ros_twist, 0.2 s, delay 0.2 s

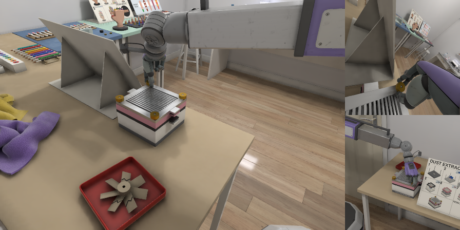R 796 -25 876, -1 0 -100, 65 -76 -1, 19, tips 10 30 122, 25 64 123, 6 65 122, -8 29 65, -17 31 56. Base. Camera 391 517 1216, 40 -71 -58, -85 -52 5

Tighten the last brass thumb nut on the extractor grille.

twist: {linear: {x: 0.000, y: 0.003, z: 0.000}, angular: {x: -0.03, y: 0.01, z: 1.83}}
gripper: {position: 0.036}
thumb: {thumb_x: 0.017, thumb_y: -0.036, thumb_z: -0.001}
index: {index_x: 0.000, index_y: 0.033, index_z: 0.000}
middle: {middle_x: 0.005, middle_y: 0.040, middle_z: 0.001}
ring: {ring_x: -0.004, ring_y: -0.002, ring_z: 0.017}
little: {little_x: -0.003, little_y: -0.005, little_z: 0.028}
cmd_vel: {linear: {x: 0.000, y: 0.000}, angular: {z: 0.00}}
